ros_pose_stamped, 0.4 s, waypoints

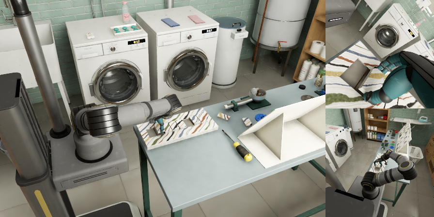R 351 28 51, 1 0 -100, -2 100 0, 52, tips 13 7 105, 17 71 106, 4 71 105. Base. Camera 58 -805 823, 28 74 -61, 94 -35 -1
pose: {position: {x: 0.3506, y: 0.0277, z: 0.0507}, orientation: {x: -0.008, y: 1.000, z: -0.001, w: 0.004}}
gripper: {position: 0.0515}
thumb: {thumb_x: 0.0128, thumb_y: 0.0069, thumb_z: 0.1046}
index: {index_x: 0.0174, index_y: 0.0708, index_z: 0.1055}
middle: {middle_x: 0.0035, middle_y: 0.0713, middle_z: 0.1051}
base: {forward: 0.0000, left: 0.0000, turn_left: 0.000}

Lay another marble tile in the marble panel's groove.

pose: {position: {x: 0.3508, y: 0.0280, z: 0.0488}, orientation: {x: -0.009, y: 1.000, z: -0.001, w: 0.004}}
gripper: {position: 0.0368}
thumb: {thumb_x: 0.0117, thumb_y: 0.0189, thumb_z: 0.1036}
index: {index_x: 0.0171, index_y: 0.0637, index_z: 0.1053}
middle: {middle_x: 0.0039, middle_y: 0.0671, middle_z: 0.1044}
